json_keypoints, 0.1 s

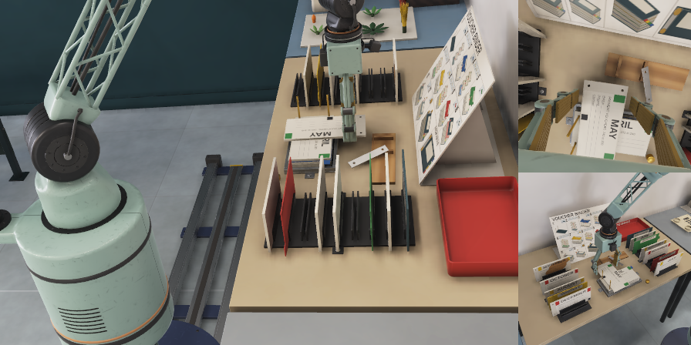R 402 -591 53, 0 0 -100, -100 -3 0, 126. Camera -1107 -678 942, 81 19 -56, 13 -98 -13
{"arm": {"points": [401.9, -590.4, 173.3, 475.1, -588.5, 53.4, 329.2, -592.9, 53.1]}}

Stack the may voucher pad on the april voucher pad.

{"arm": {"points": [401.9, -590.3, 173.2, 458.0, -588.9, 53.3, 346.2, -592.3, 53.1]}}
